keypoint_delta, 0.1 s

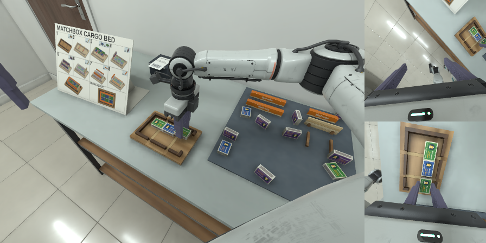R 1 466 376, 0 100 0, 51 0 86, 36. L -379 218 223, 0 100 0, 93 0 38, 128. Base. Head -22 48. Camera 524, 0 74 67, 100 0 0

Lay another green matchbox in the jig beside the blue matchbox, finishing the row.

R500502500502500504498500496 B500500500 E499500
